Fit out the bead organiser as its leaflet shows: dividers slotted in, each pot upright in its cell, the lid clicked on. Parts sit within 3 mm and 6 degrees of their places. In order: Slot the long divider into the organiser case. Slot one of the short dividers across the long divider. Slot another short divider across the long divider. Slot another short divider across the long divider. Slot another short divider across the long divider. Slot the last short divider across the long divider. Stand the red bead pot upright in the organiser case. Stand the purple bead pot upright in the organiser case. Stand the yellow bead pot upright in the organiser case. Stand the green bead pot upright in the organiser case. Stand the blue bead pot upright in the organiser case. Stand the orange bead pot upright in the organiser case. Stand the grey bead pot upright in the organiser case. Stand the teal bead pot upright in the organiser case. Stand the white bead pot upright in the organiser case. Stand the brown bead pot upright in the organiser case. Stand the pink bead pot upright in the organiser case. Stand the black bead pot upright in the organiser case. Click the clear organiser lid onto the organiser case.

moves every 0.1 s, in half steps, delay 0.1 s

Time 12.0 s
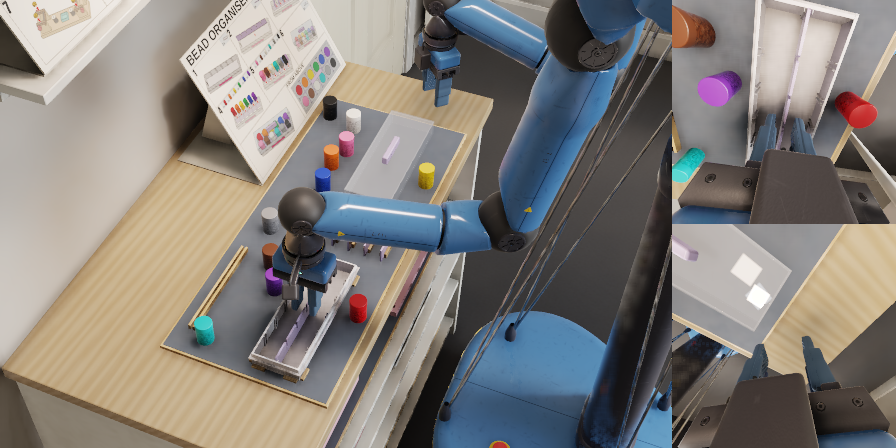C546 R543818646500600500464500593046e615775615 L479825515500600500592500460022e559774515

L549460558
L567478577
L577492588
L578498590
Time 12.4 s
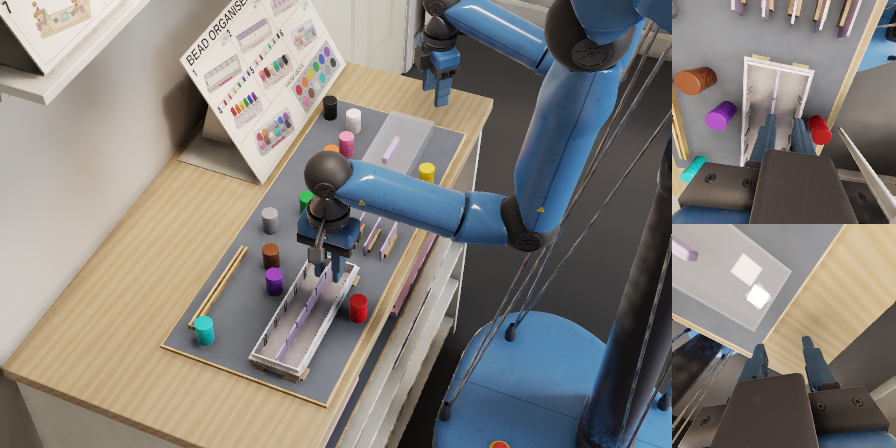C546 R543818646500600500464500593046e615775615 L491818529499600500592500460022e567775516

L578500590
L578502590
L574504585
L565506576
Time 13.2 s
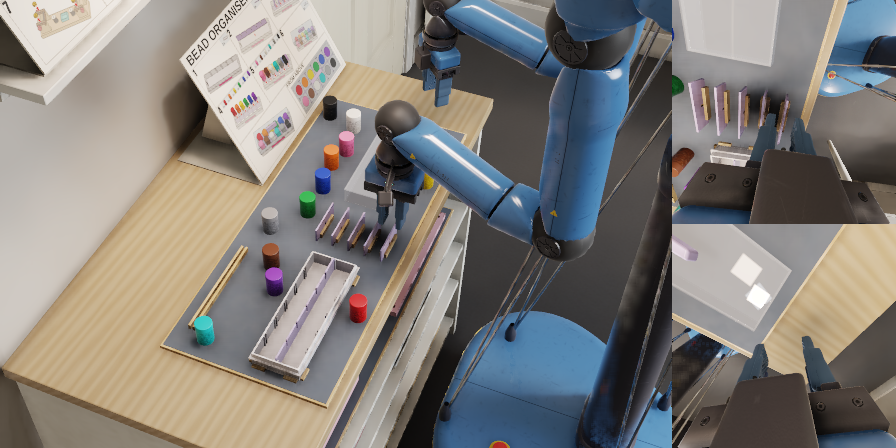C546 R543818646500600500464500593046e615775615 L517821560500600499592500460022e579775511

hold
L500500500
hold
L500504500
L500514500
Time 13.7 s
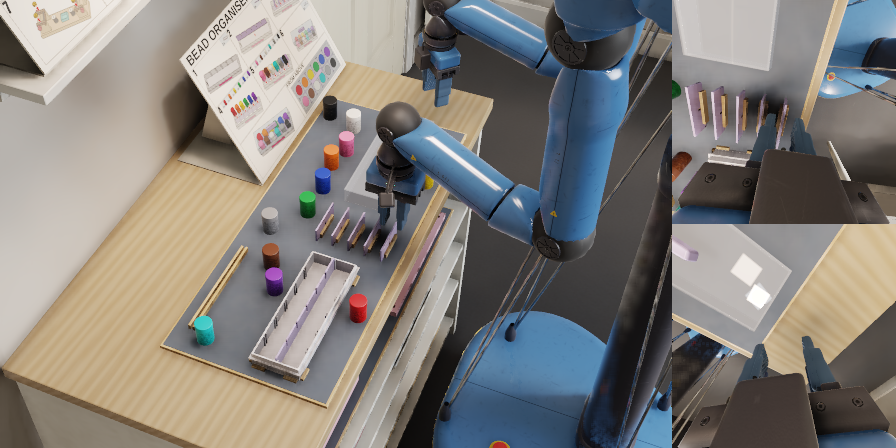C546 R543818646500600500464500593046e615775615 L518822560500600500592500460022e579775511

L500524500
L500526500
L500526500
L500524500
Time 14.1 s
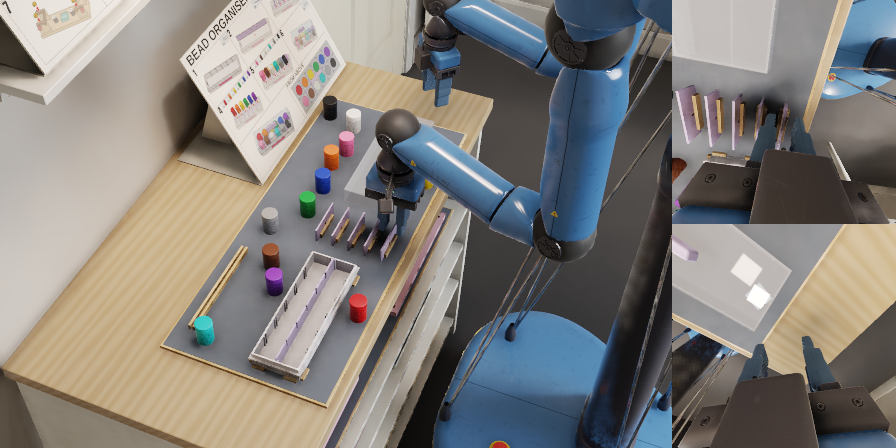C546 R543818646500600500464500593046e615775615 L518826560500600500592500460022e580775510

L500516500
L500506500
L500502500
hold
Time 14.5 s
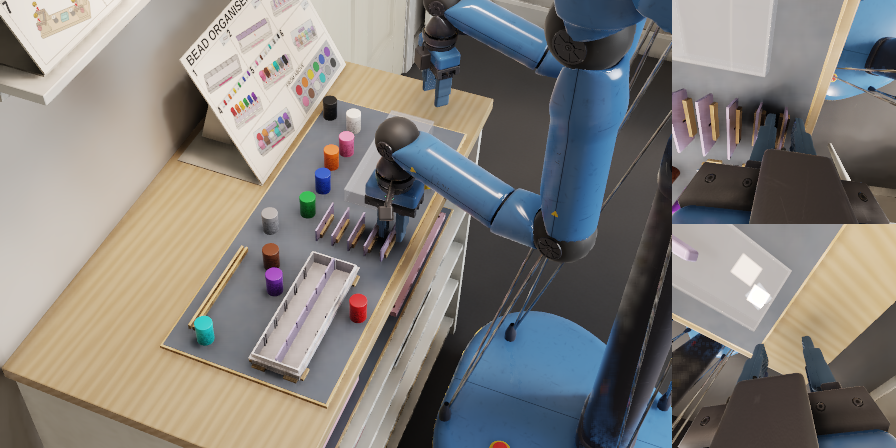C546 R543818646500600500464500593046e615775615 L518830560500600500592500460022e580775510

hold
L500498500500500500478
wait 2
L500500500
hold
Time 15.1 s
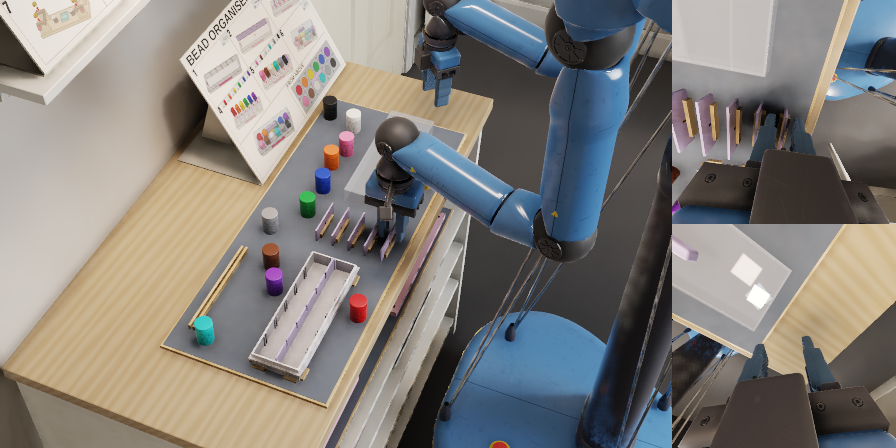C546 R543818646500600500464500593046e615775615 L518830560500600500592500460022e580775510

hold
hold
hold
L500488500
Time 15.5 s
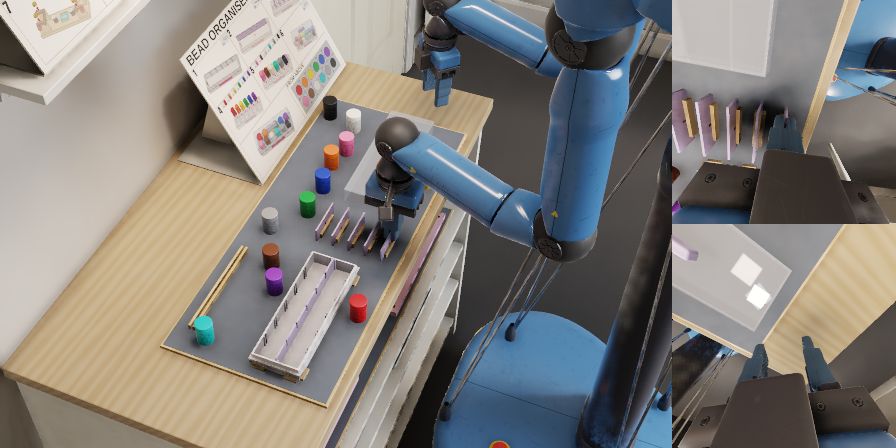C546 R543818646500600500464500593046e615775615 L518830560500600500592500460002e580775510

L500468500
L494448492500498500500
L481434477500492500500
L460442455500476500500
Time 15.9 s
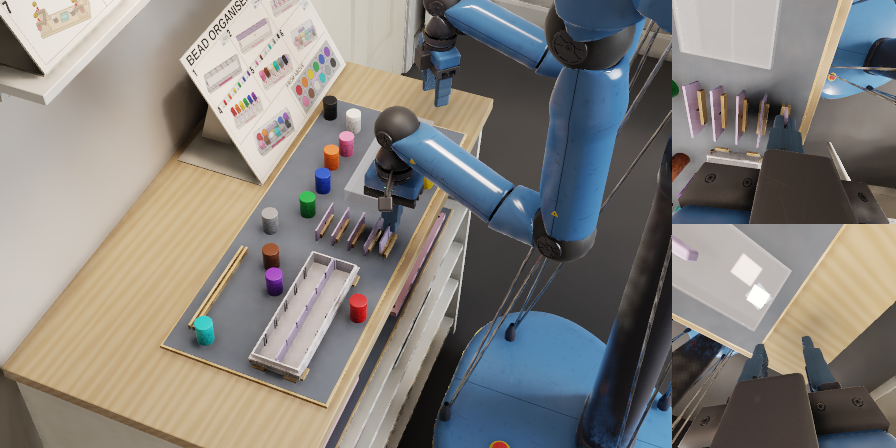C546 R543818646500600500464500593046e615775615 L516821559500600500592501461002e580775511

L439466433498454500500
L429488422498440500500
L433498423498434500500
L438500429498432500500
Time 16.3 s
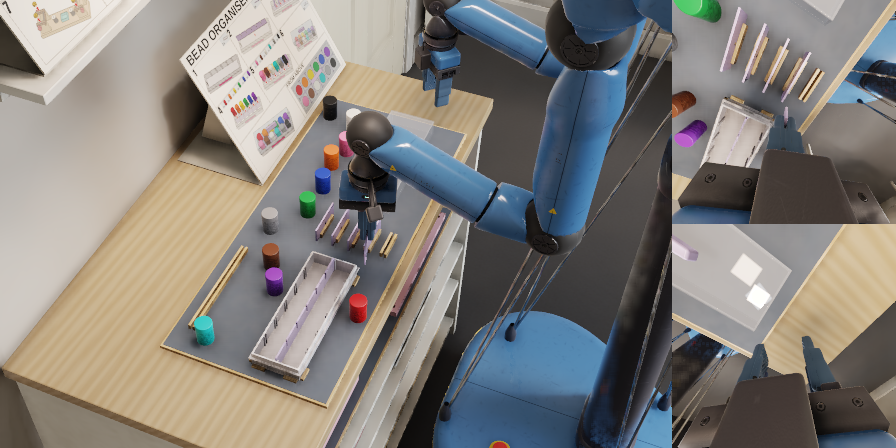C546 R543818646500600500464500593046e615775615 L505815547500600501599500490002e576775514

L441500431498432500500
L442500434498432501500
L441500433500432502500
L439500431500434502500
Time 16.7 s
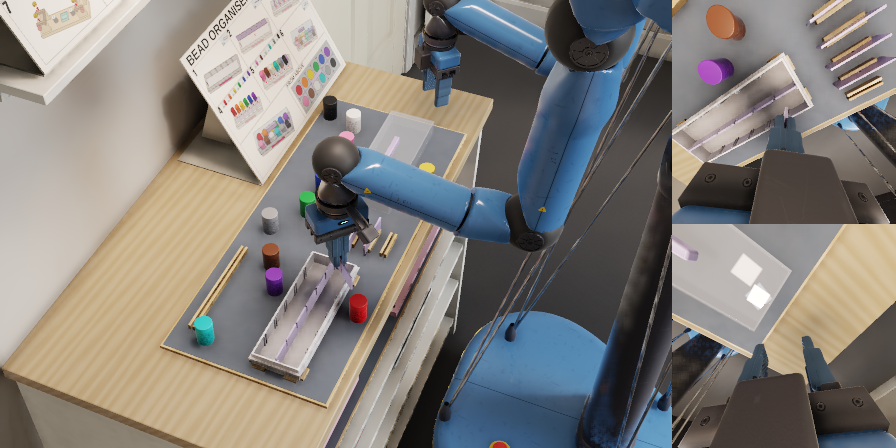C546 R543818646500600500464500593046e615775615 L491815530500600500589500546002e568775516

L437500430501434502500
L435502430502436507500
L435506430504442509500
L446514443506454510500
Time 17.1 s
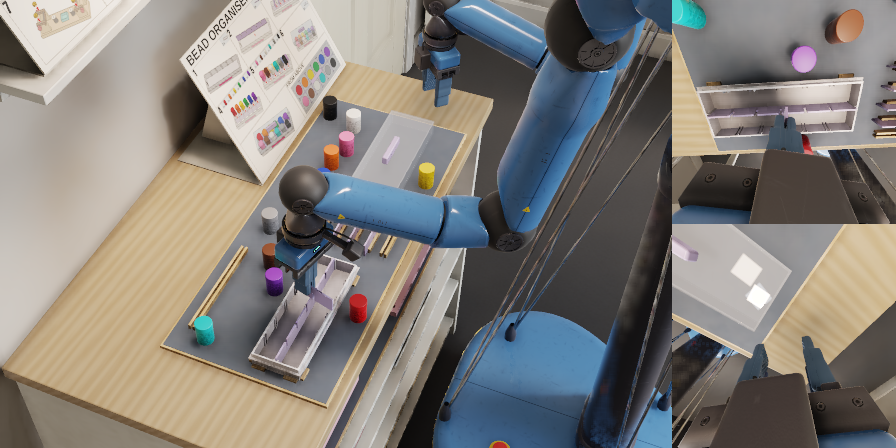C546 R543818646500600500464500593046e615775615 L477815514497600502557500582002e558773515

L468524465504472507500
L484522483502486507500
hold
hold
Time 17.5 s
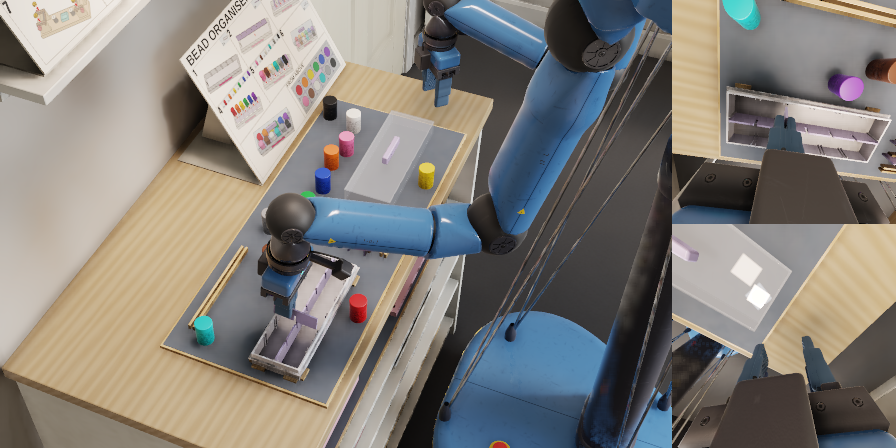C546 R543818646500600500464500593046e615775615 L470819507491600504540500592002e554773513

hold
hold
L500508500
L502516500
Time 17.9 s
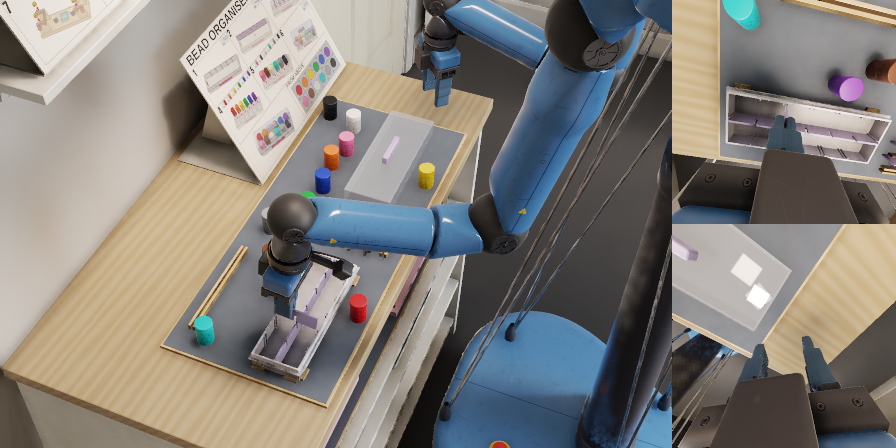C546 R543818646500600500464500593046e615775615 L470819508491600504540500592002e554773513

L504512499
L502506499499500498500
L500508498498500493500
L500512500495500488500
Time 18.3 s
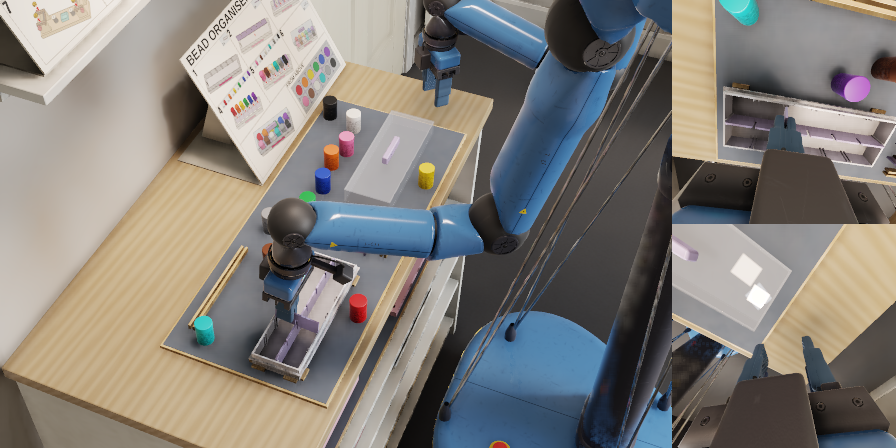C546 R543818646500600500464500593046e615775615 L471822507493600503540500592002e555773513

L500518502495500488500
L498524501496500491500
L498522500
L500518500
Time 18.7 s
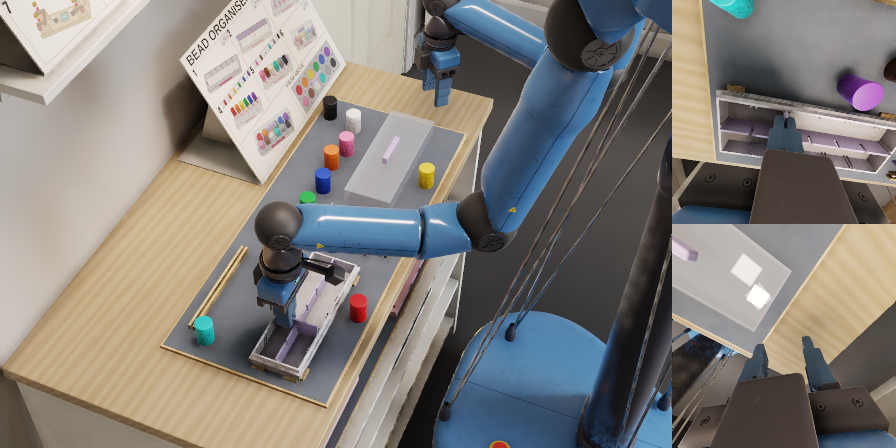C546 R543818646500600500464500593046e615775615 L470827508500600500540500592002e550772513

L502512500
L502506500
L500504500
hold
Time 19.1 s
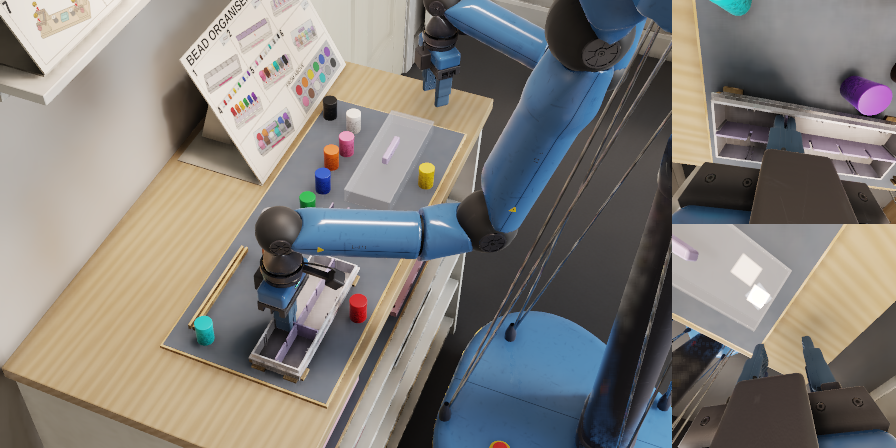C546 R543818646500600500464500593046e615775615 L470829508500600500540500592002e550772513

hold
L500504500500500500520
hold
hold
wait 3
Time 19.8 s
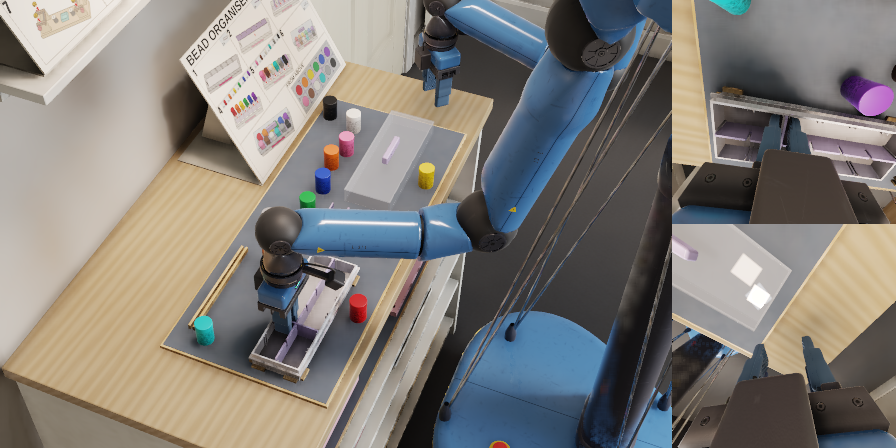C546 R543818646500600500464500593046e615775615 L470829508500600500540500592020e550772513

hold
hold
L502486500500498500500
L502466500500496500500
L511452515500484500500
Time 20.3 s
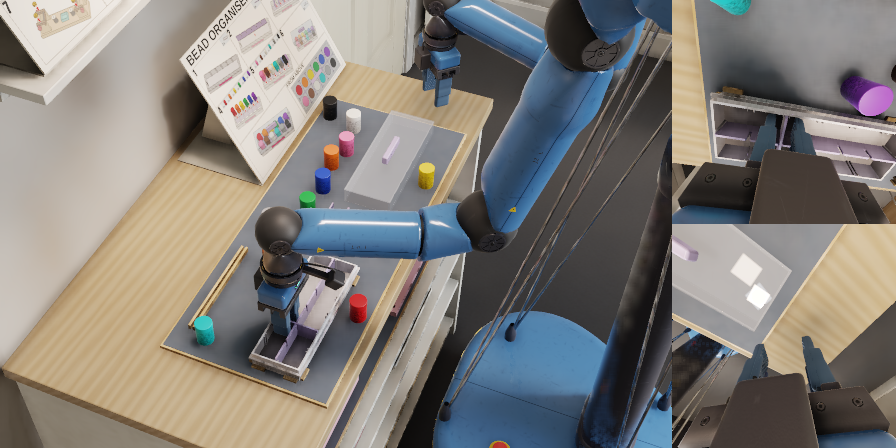C546 R543818646500600500464500593046e615775615 L470828508500600500540500592022e550772513

L529452540500462500500
L547464559500446500500
L555480568500436500500
L555492570500432498500
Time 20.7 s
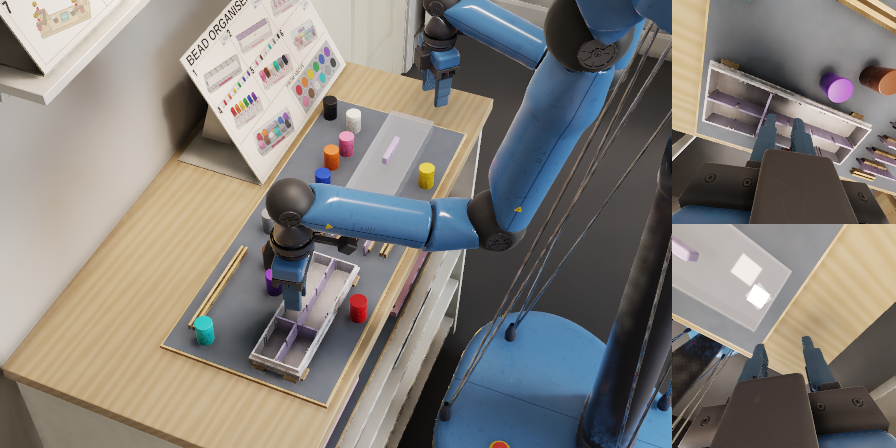C546 R543818646500600500464500593046e615775615 L476819515500600500515500599022e555773515

L553498569500432498500
L551502567500432500500
L550502564502432500500
L550500564502430500500
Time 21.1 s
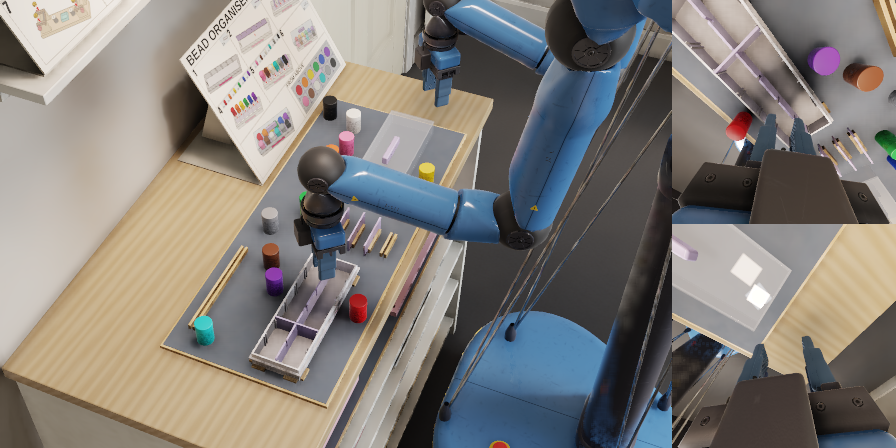C546 R543818646500600500464500593046e615775615 L488818530500600499464501593022e565774517

L553500567500430498500
L555502570500434498500
L554506571502440500500
L547512559502452500500
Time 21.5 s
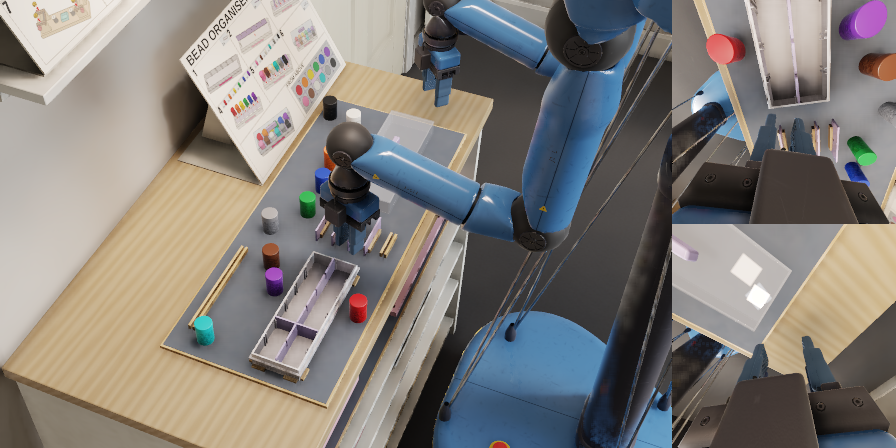C546 R543818646500600500464500593046e615775615 L499818545500600499423501563022e572775516

L531518539502468500500
L517518521500482498500
hold
L500502502
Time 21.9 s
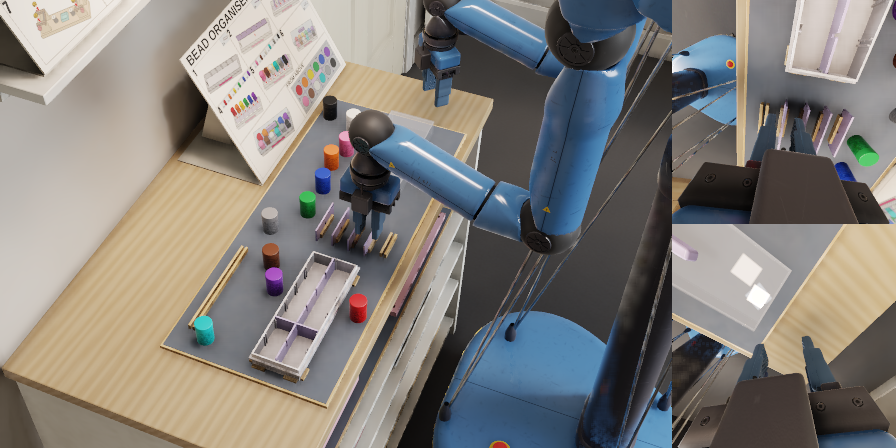C546 R543818646500600500464500593046e615775615 L507821554500600499409500541022e575775515

L500500502502500500500
hold
hold
L500500498
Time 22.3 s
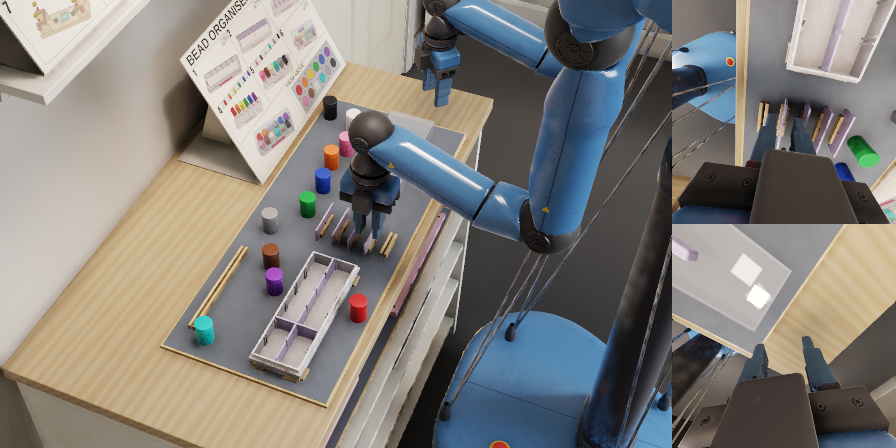C546 R543818646500600500464500593046e615775615 L507821555500600500408500540022e575775515

L500502498
L500510500
L500520500
L500526500
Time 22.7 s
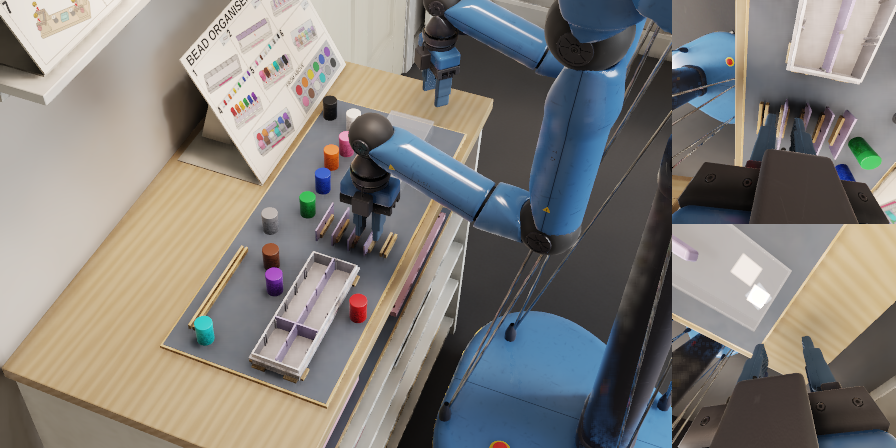C546 R543818646500600500464500593046e615775615 L507823555500600500408500540022e575775515

L500526500
L500524500
L500520500
L500512500
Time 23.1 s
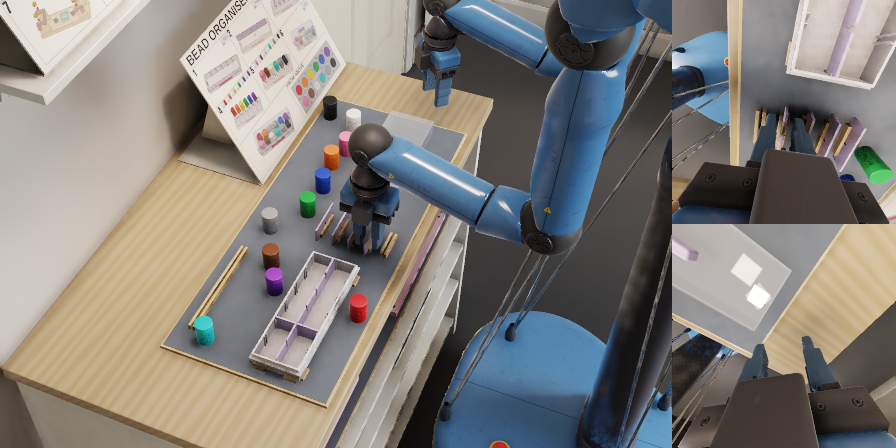C546 R543818646500600500464500593046e615775615 L507828555500600500408500540022e575775514

hold
hold
L500500500500500500478
hold
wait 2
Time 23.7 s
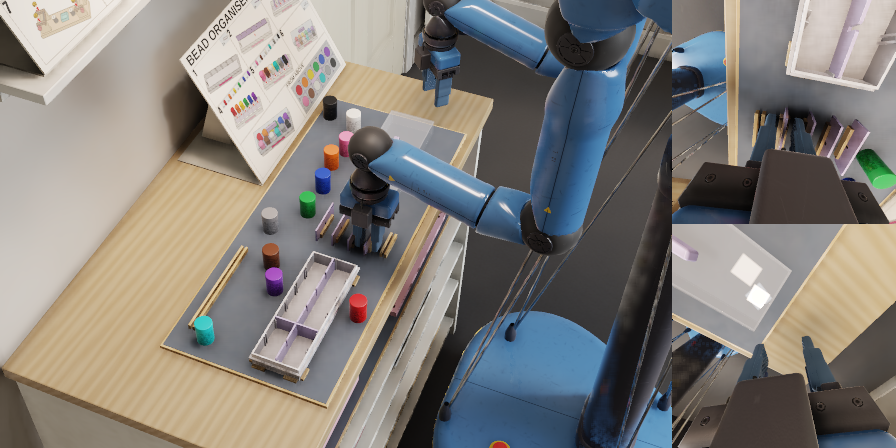C546 R543818646500600500464500593046e615775615 L506830555500600500408500540015e575775514

hold
hold
L500496500
L500480500
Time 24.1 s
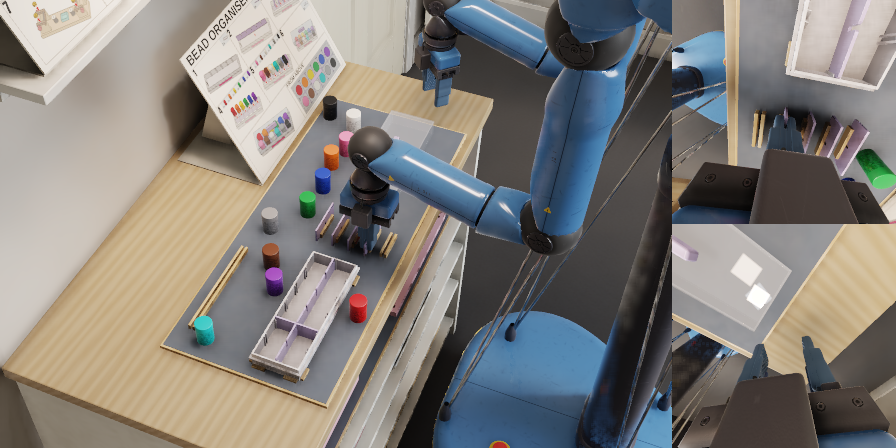C546 R543818646500600500464500593046e615775615 L506830555500600500408500540002e575775514

L499460498
L489442487500506500500
L478434474500516500500
L465452458500536500500
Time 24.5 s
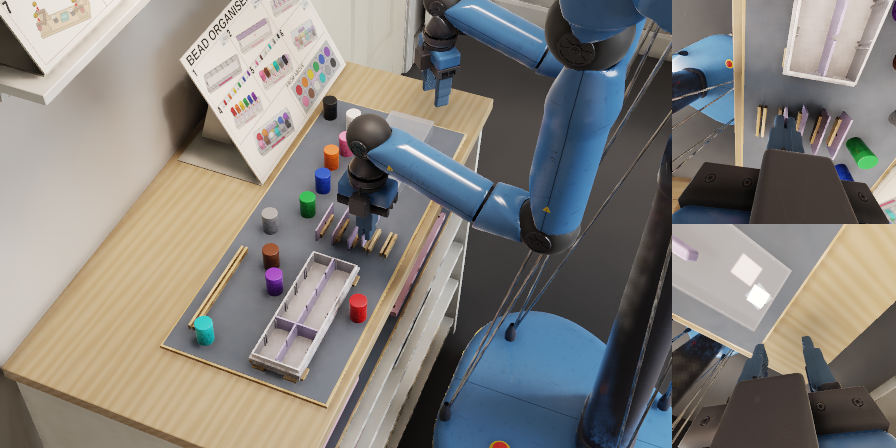C546 R543818646500600500464500593046e615775615 L505822554500600500409500542002e574775515

L456476446498554500500
L454492445498562500500
L457498450500564500500
L460500453500564502500
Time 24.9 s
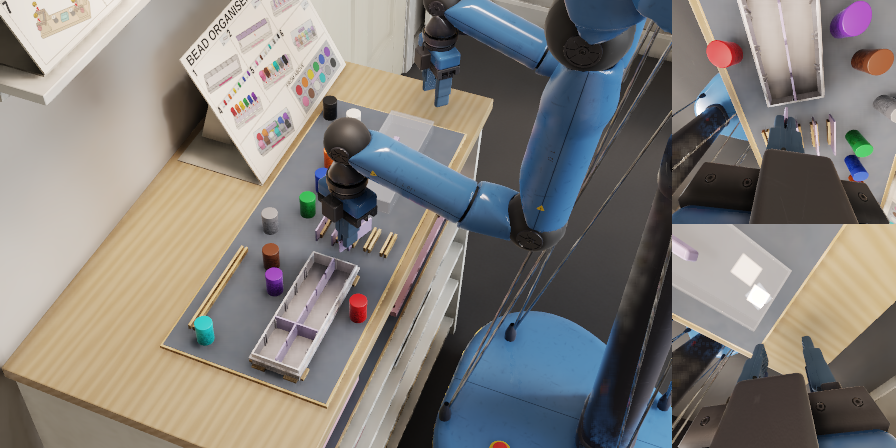C546 R543818646500600500464500593046e615775615 L497815543500600500430500572002e570775517

L462500453498564501500
L464500454498564501500
L462500455500564502500
L460500455501564504500
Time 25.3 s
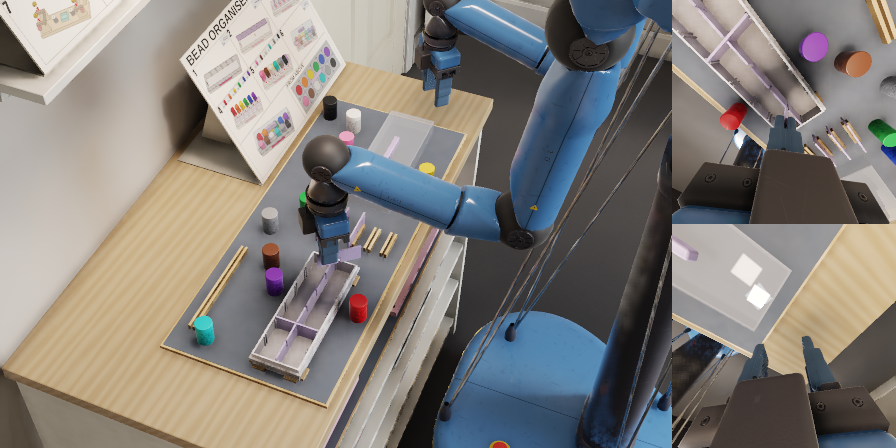C546 R543818646500600500464500593046e615775615 L487815531500600500478500597002e564774517

L458500452502564507500
L457504450502562509500
L456510452499556510500
L470518465499540510500
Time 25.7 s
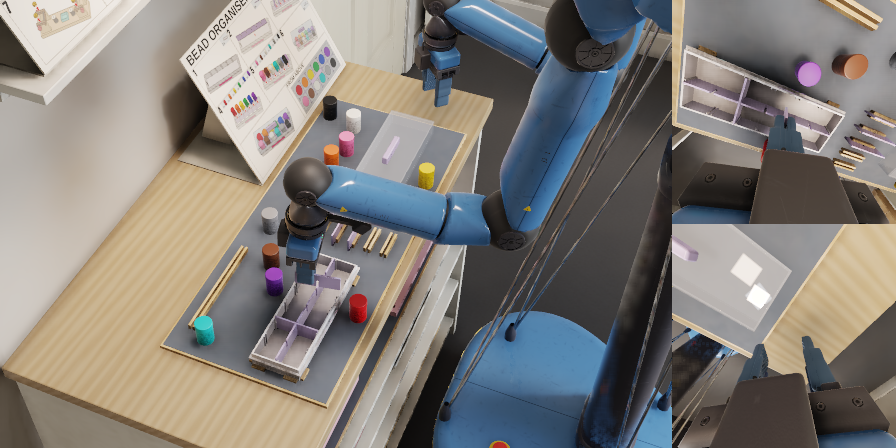C546 R543818646500600500464500593046e615775615 L478816521495600503525498597002e559774516

L483524479500524508500
L494516492499512504500
hold
hold
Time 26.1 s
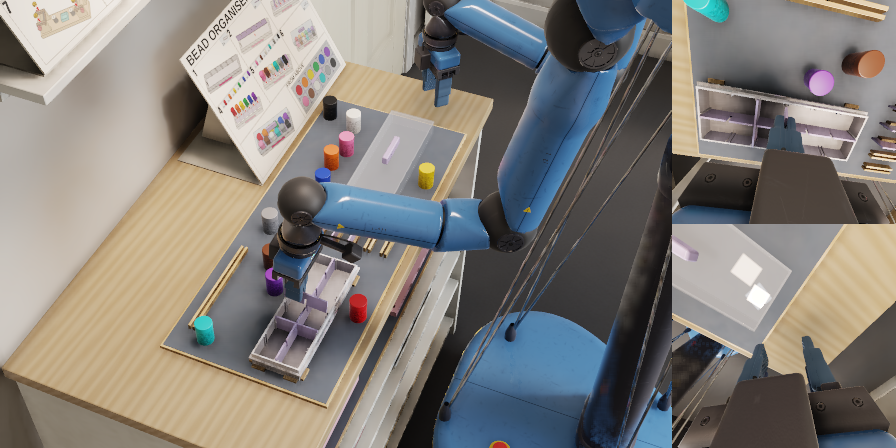C546 R543818646500600500464500593046e615775615 L474820517492600504540500591002e558773515

hold
L500506500
L500512500
L502512499
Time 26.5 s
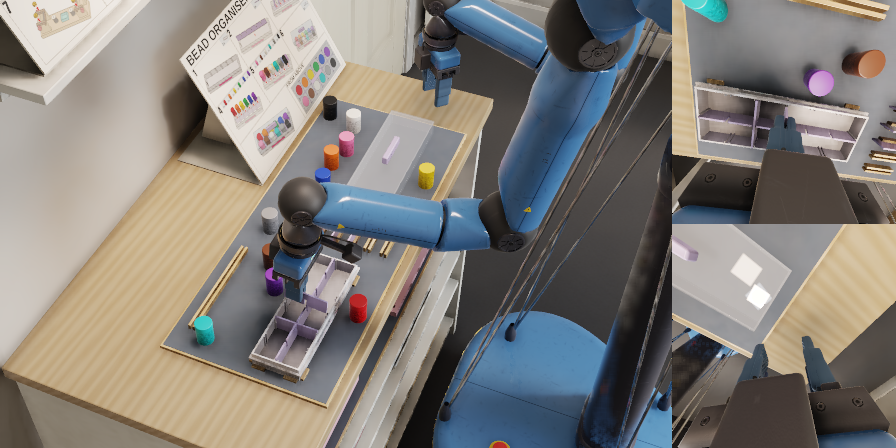C546 R543818646500600500464500593046e615775615 L474821517492600504540500592002e558773515

L505508497
L502508499497500495500
L500512500495500488500
L500518502495500488500
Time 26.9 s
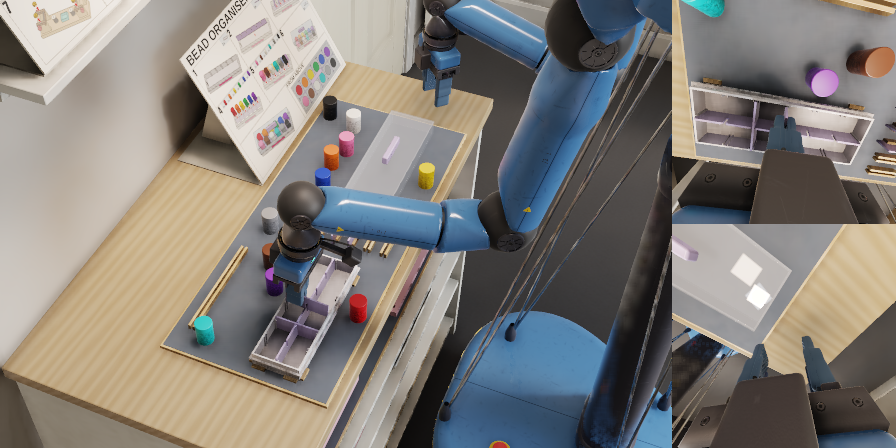C546 R543818646500600500464500593046e615775615 L475823517494600502540500592002e558773515

L500522500496500491500
L498522500
L500518500
L500512500
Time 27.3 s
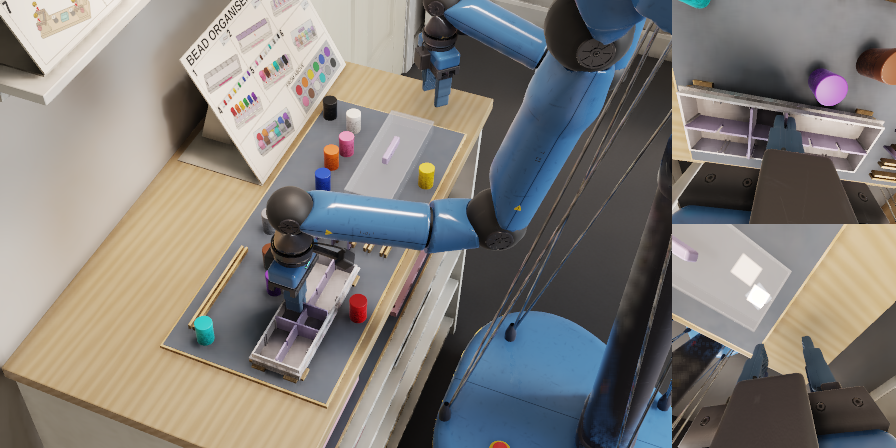C546 R543818646500600500464500593046e615775615 L474827517500600500540500592002e554773515

L500508500
hold
hold
L500502500500500500520
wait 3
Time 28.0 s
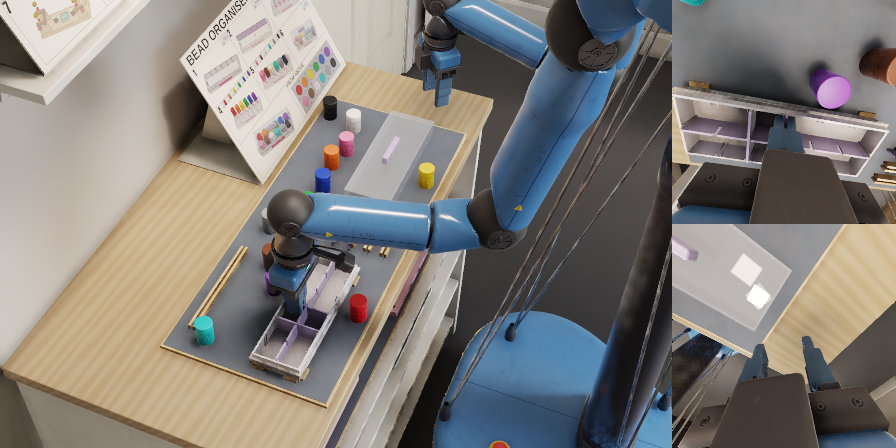C546 R543818646500600500464500593046e615775615 L474829517500600500540500592002e554773515

hold
hold
hold
hold
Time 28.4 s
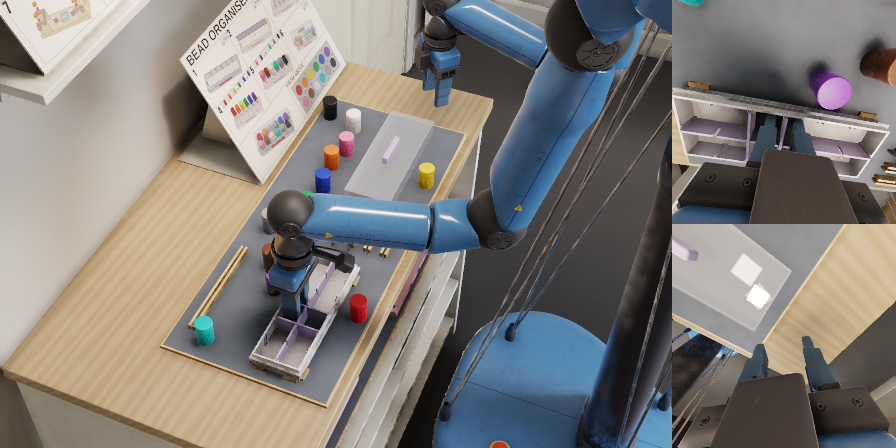C546 R543818646500600500464500593046e615775615 L474829517500600500540500592022e554773515

L500488500500498500500
L500468500500496500500
L507454514500482500500
L522452534500460500500
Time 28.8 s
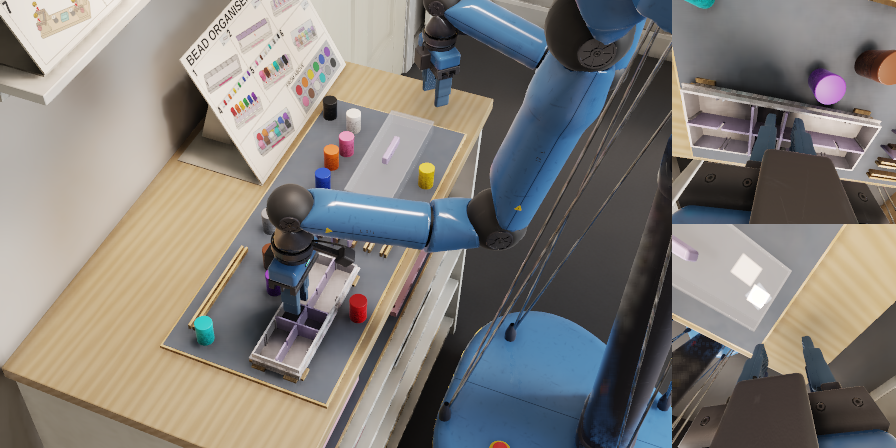C546 R543818646500600500464500593046e615775615 L474826517500600500539500592022e554773515

L532462551500444500500
L535480558500438500500
L537492559500434498500
L535498556502434499500
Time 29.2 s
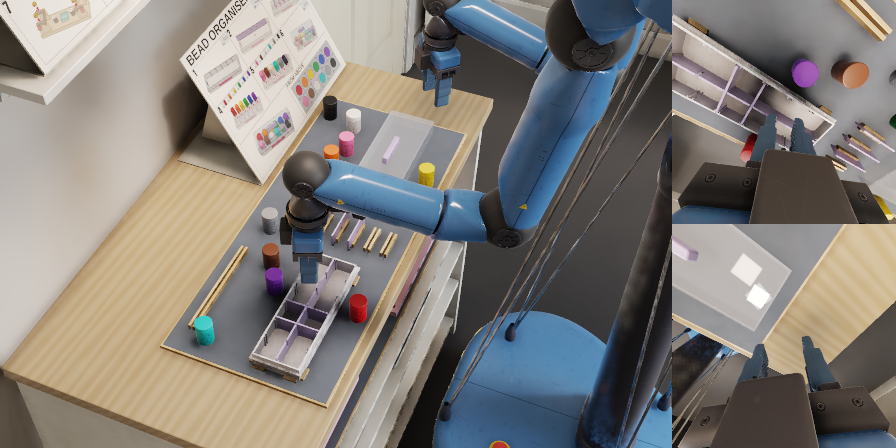C546 R543818646500600500464500593046e615775615 L480818527499600499502501600022e559774517

L534500554502434500500
L532500553500434500500
L533500556500434498500
L535500558502434500500
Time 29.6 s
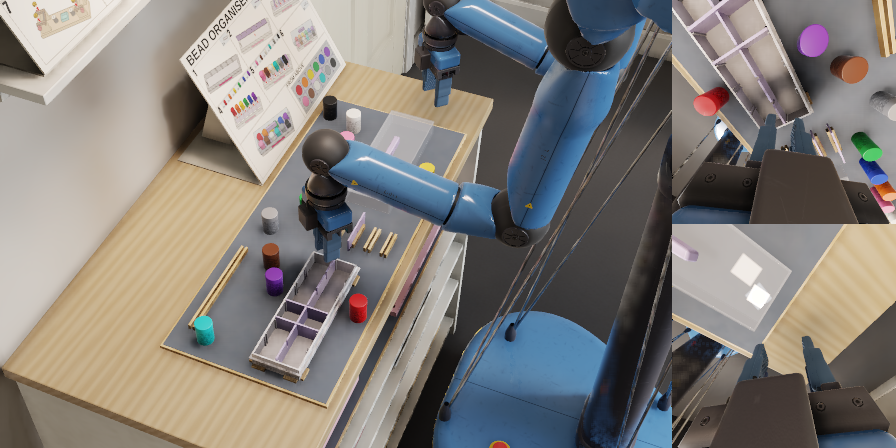C546 R543818646500600500464500593046e615775615 L489818541500600499448500585022e564774518

L536502561502434500500
L538506561500438500500
L534510554500448500500
L524518537502464499500
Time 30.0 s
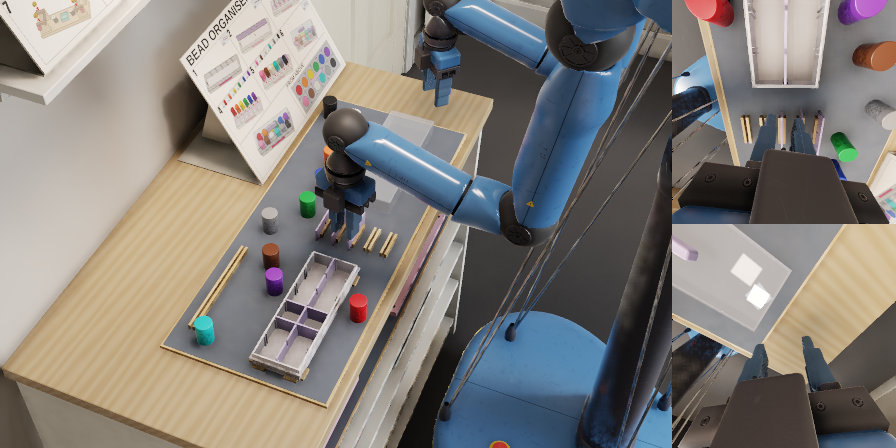C546 R543818646500600500464500593046e615775615 L497819554500600499414500552022e567774519

L512518519502480499500
L504508507
hold
hold
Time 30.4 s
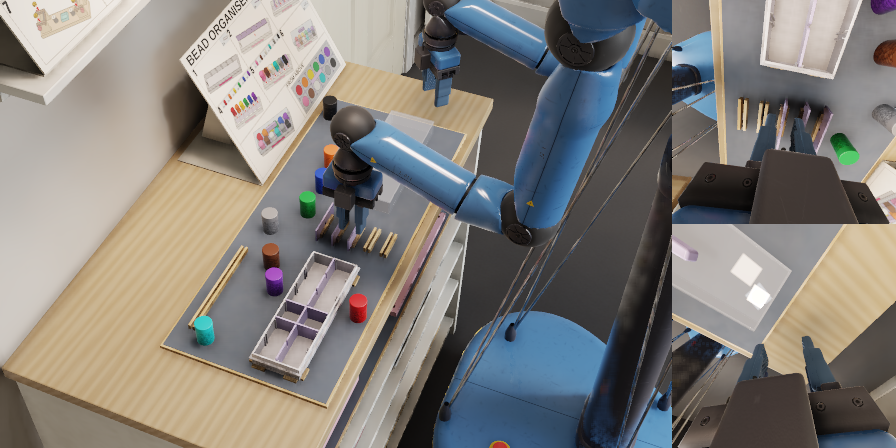C546 R543818646500600500464500593046e615775615 L499821558500600500408500540022e568775519

L500500500
L500502500
L500510500
L500520500
L500526500
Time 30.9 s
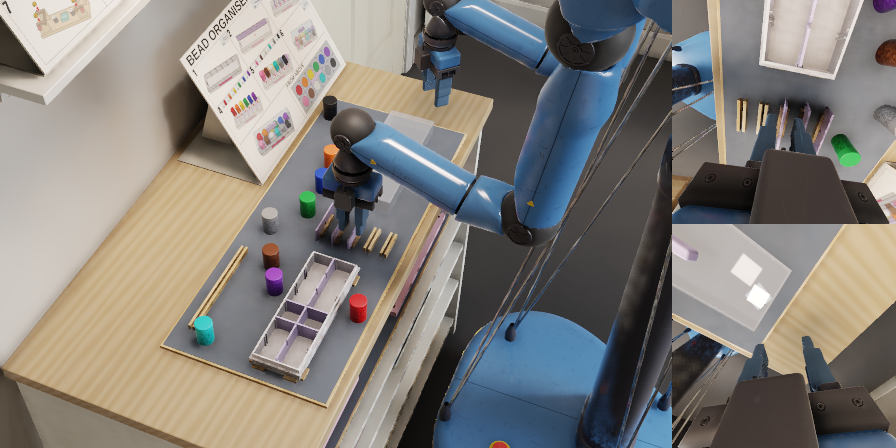C546 R543818646500600500464500593046e615775615 L499822558500600500408500540022e568775519

L500526500
L500524500
L502520500
L502512500
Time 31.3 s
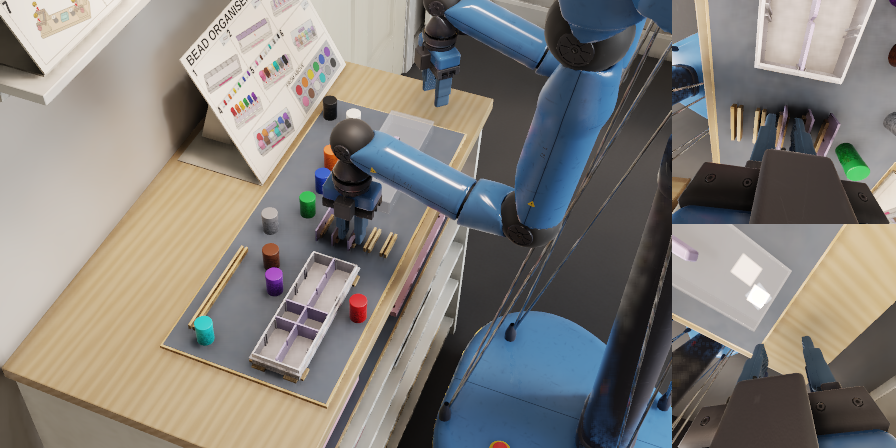C546 R543818646500600500464500593046e615775615 L499829558500600500408500540022e568775518

L500504500
hold
hold
L500500500500500500478
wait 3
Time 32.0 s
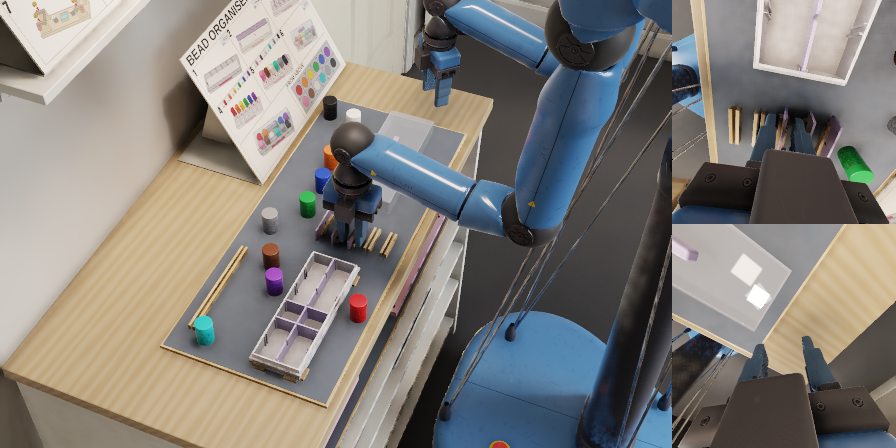C546 R543818646500600500464500593046e615775615 L499830558500600500408500540022e568775518

hold
hold
L500496500
L500478500
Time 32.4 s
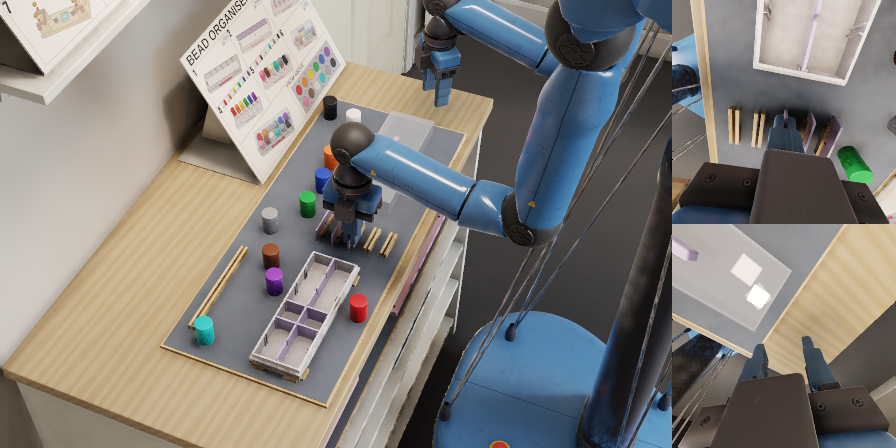C546 R543818646500600500464500593046e615775615 L499830558500600500408500540002e568775518

L499458498
L494444490500502500500
L488442483500510500500
L482458475498530500500
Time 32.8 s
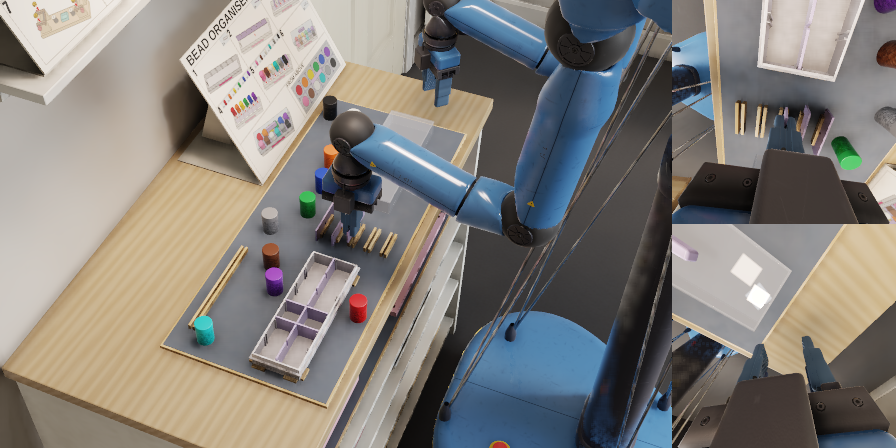C546 R543818646500600500464500593046e615775615 L499824558500600500409500540002e568775518

L479476470498550500500
L477488467500560500500
L477494467500564500500
L479498470500566502500
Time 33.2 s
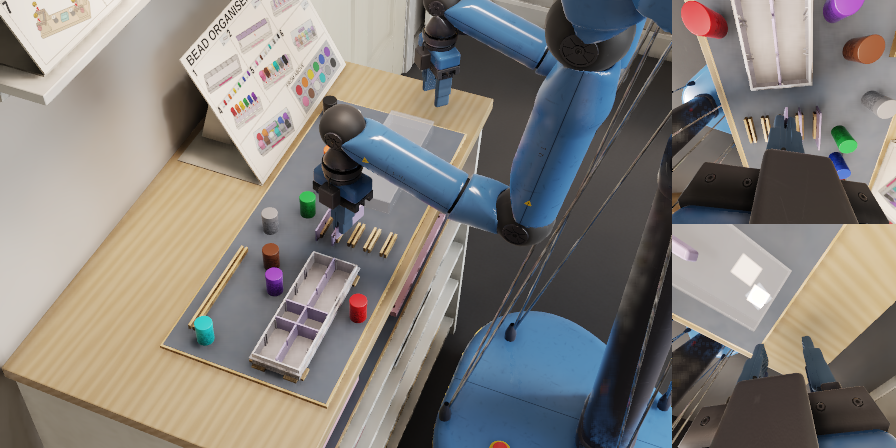C546 R543818646500600500464500593046e615775615 L494815551500600500427500568002e565774519

L480498472501566504500
L480498472500566506500
L480500472500566506500
L480502472499566506500
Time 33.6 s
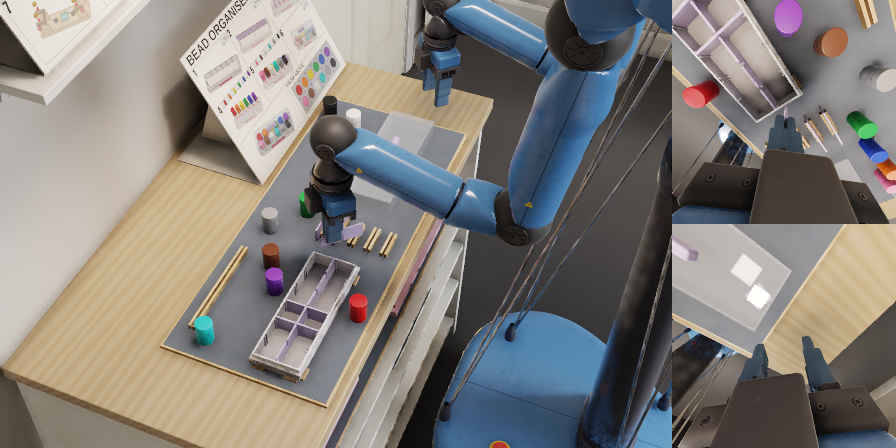C546 R543818646500600500464500593046e615775615 L489815544498600501469498595002e564774518

L478504472499566506500
L477508469499562506500
L478512472498558508500
L485516480498542508500
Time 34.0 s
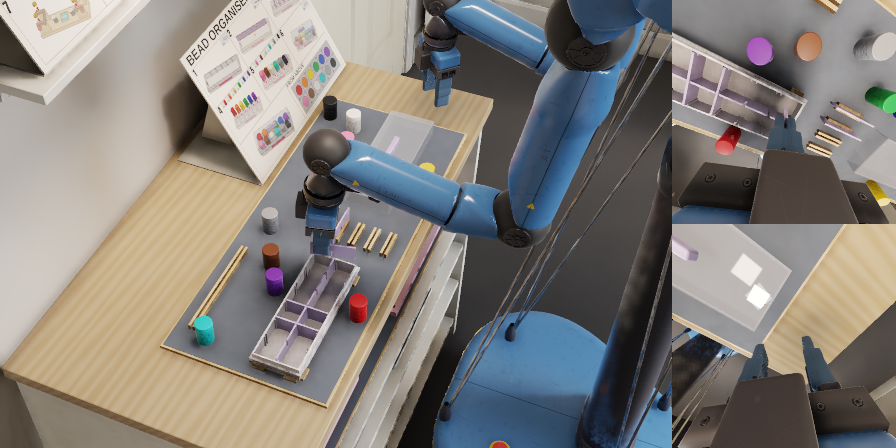C546 R543818646500600500464500593046e615775615 L485816538494600503518498598002e564774518

L492520490499526506500
L499512498500512502500
L500504498500504500500
hold
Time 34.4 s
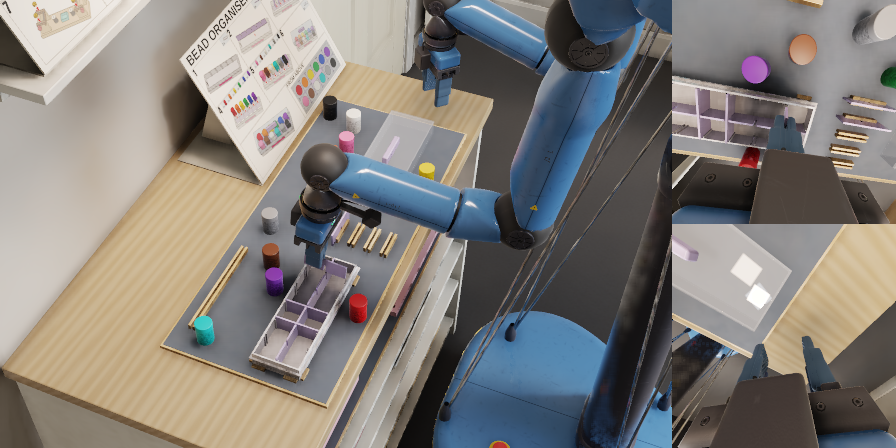C546 R543818646500600500464500593046e615775615 L482820535491600504540500592002e565774517

L500500500
hold
L502506500
L502512500
L502512499
